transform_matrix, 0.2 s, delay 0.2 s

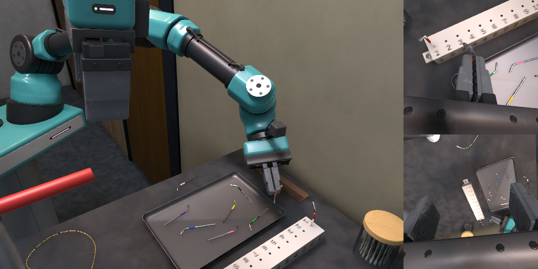R 753 -216 400, -9 -10 -99, -79 62 0, 94. L 899 70 91, 48 -65 -59, -86 -48 -17, 2. Camera 992 -433 530, -40 75 -53, 88 47 0
right matrix: -0.610 -0.787 -0.087 0.753 -0.781 0.616 -0.104 -0.216 0.135 0.005 -0.991 0.400; gripper: 0.094
left matrix: 0.175 -0.861 0.479 0.899 -0.590 -0.481 -0.649 0.070 0.789 -0.169 -0.591 0.091; gripper: 0.002

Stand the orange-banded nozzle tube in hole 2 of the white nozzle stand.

right matrix: -0.612 -0.786 -0.087 0.753 -0.779 0.618 -0.104 -0.216 0.135 0.004 -0.991 0.400
left matrix: 0.204 -0.671 0.712 0.946 -0.216 -0.741 -0.636 0.060 0.955 -0.024 -0.296 0.090; gripper: 0.000
